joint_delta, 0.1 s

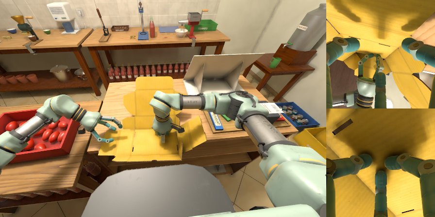R joints 73 20 -87 107 -145 113 114, 428 -37 863, 1 -1 -100, -43 90 -2, 19, tips 0 -22 142, 13 8 141, -13 8 141. L joints 48 53 -51 96 -98 92 40, 449 197 903, -13 -71 -69, 76 38 -53, 66, tips 0 41 146, 35 -21 146, -36 -21 147. Torso joints 380. Base. Camera 103 -6 1415, 68 -7 -73, -9 -100 0

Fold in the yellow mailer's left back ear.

R488500499497499491500522t500491504i512507505m486507506 L500502501502501500500501t500499500i500500500m500500500 B500500500
